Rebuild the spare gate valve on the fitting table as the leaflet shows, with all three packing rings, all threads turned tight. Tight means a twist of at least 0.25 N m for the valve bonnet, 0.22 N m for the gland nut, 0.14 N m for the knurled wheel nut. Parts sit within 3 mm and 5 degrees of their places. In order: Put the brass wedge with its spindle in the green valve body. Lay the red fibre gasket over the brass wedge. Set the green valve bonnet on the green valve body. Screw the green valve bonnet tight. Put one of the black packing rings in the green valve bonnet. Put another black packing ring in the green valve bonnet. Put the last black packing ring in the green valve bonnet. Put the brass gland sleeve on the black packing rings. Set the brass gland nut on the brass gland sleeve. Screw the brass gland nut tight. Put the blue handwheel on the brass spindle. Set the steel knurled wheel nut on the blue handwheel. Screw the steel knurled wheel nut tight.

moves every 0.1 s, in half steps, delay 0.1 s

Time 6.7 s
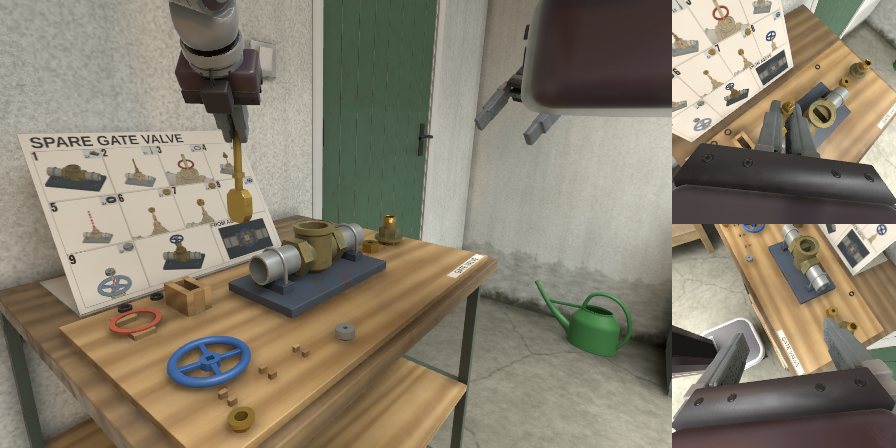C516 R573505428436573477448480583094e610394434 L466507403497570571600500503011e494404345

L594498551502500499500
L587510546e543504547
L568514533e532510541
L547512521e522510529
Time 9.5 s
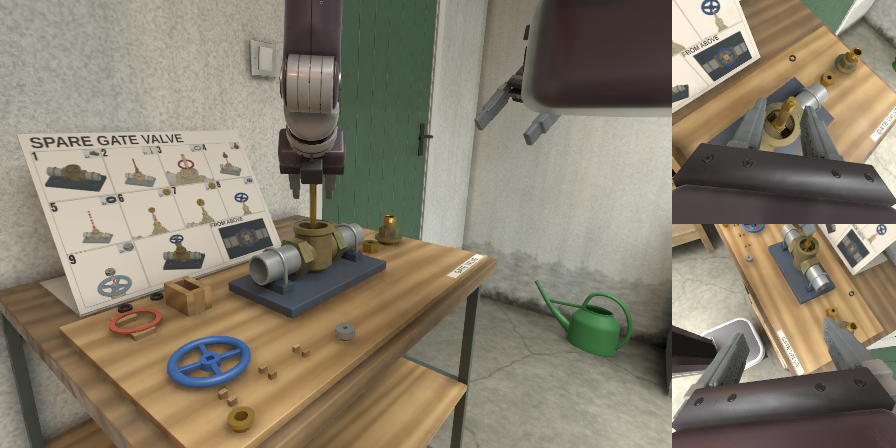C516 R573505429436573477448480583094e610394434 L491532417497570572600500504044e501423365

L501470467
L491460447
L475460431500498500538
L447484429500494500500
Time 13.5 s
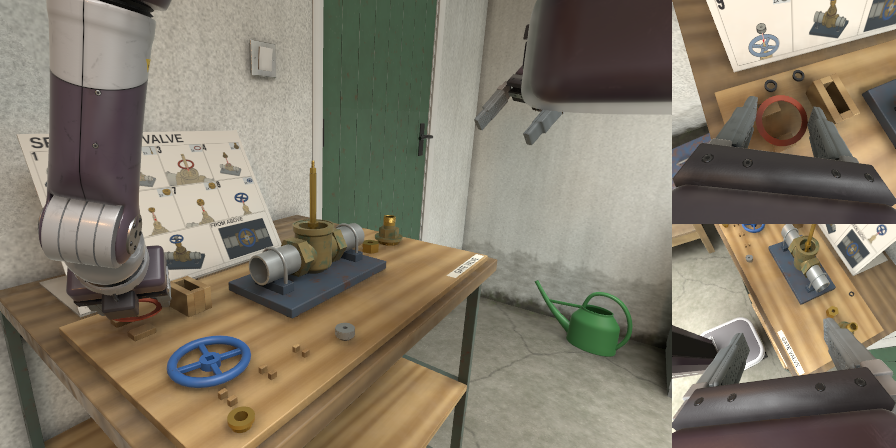C516 R573505428436573477448480583094e610394434 L433562376474566570594500535065e471460330

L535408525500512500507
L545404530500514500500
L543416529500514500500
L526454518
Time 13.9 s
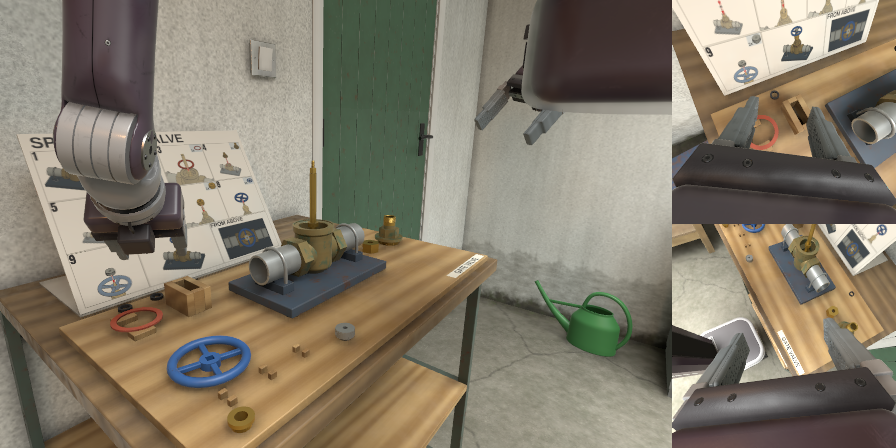C516 R573505428436573477448480583094e610394434 L440543381479567571596501528062e473441333

hold
hold
L500500497500500500514
L496510493500494500500
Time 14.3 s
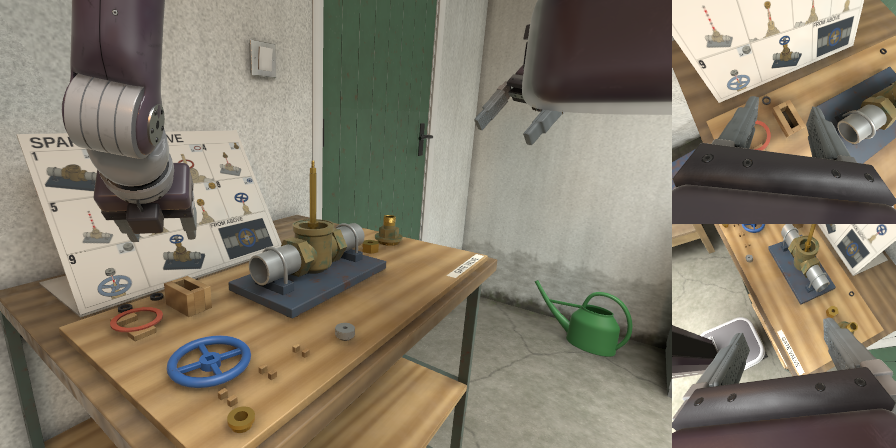C516 R573505428436573477448480583094e610394434 L442540383481567572597501525062e474436334

L490524488500488500500
L480542480500480500500
L472554474500474500500
L469558474503472500500
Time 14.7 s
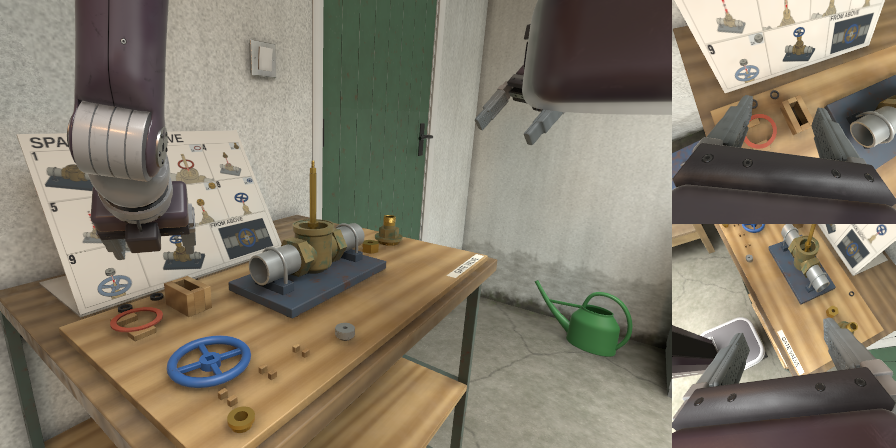C516 R573505428435573477448480583094e610394434 L439547380474567569594500535076e474441334

L472556474503472500500
L479544479501478502500
L486530483498484501500
L492514491
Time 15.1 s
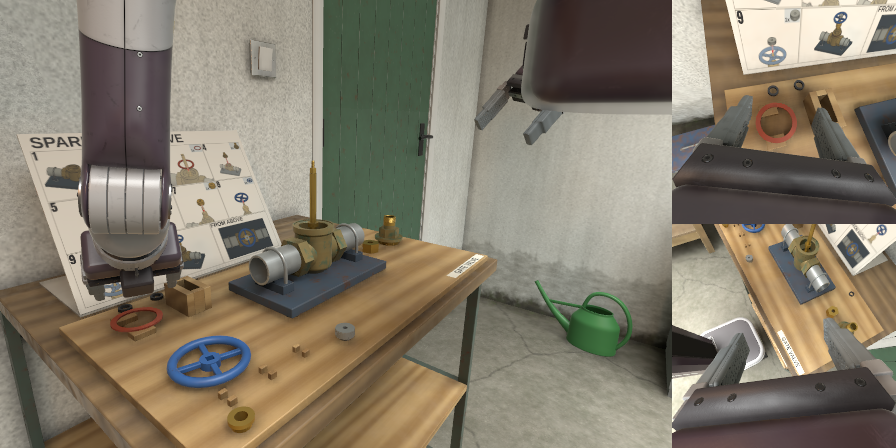C516 R573505428436573477448480583094e610394434 L433558375462566565586500550076e473452332

hold
hold
hold
L501510502
L500522506
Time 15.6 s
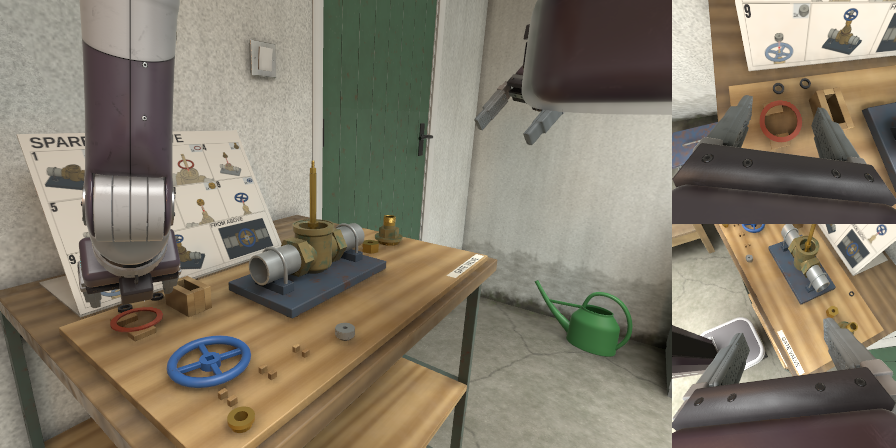C516 R573505428436573477448480583094e610394434 L432559375461567563585500553076e473454333

L498530507503500500500
L498532507
L498530504
L500522503
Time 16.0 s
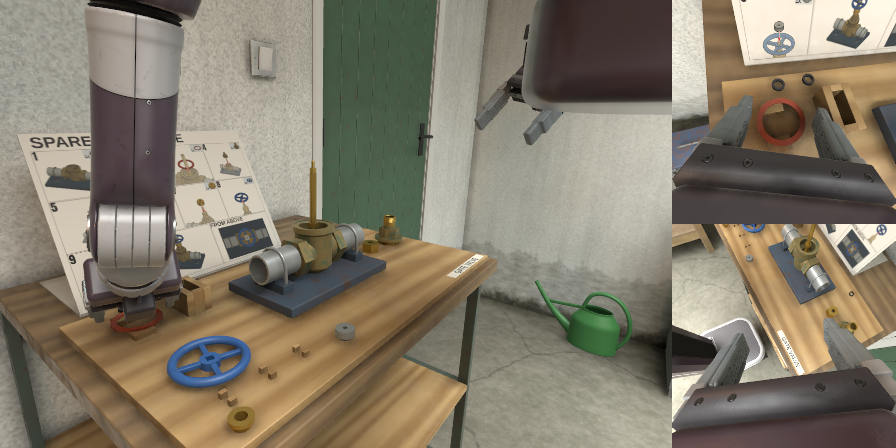C516 R573505428436573477448480583094e610394434 L432566376461566564585499552076e473461333

L501510502
hold
hold
L502498499500500500486
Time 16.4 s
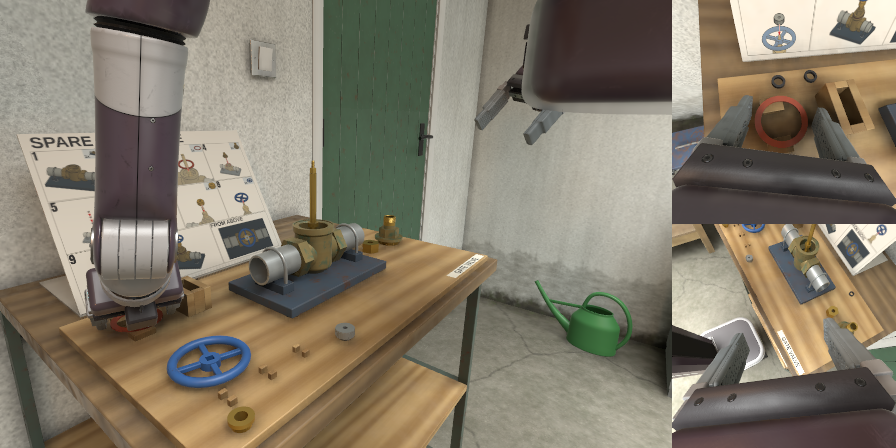C516 R573505428436573477448480583094e610394434 L432568377461566564585500552076e474464334

hold
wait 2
L502496499500500500495
L502480499500504500500
L506458500497506500500
